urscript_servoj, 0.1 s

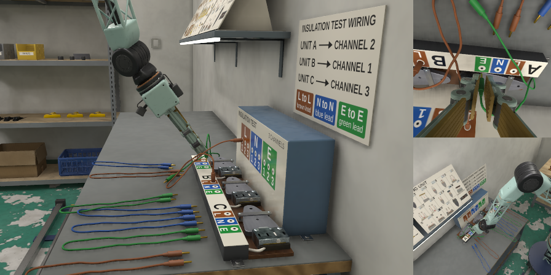R joints -43 47 112 -109 23 149, 751 507 100, 58 4 -81, 0 100 5, 10. Torso joints 157. Base. Camera 620 -579 404, 14 96 -24, 99 -14 1
servoj([-0.7553, 0.8197, 1.9479, -1.8991, 0.4022, 2.5986])
rq_move(240)
set_torso([0.157])
set_base([0.000, 0.000, 0.0000])

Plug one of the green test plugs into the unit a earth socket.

servoj([-0.7550, 0.8297, 1.9511, -1.9365, 0.4115, 2.6299])
rq_move(248)
set_base([0.000, 0.000, 0.0001])
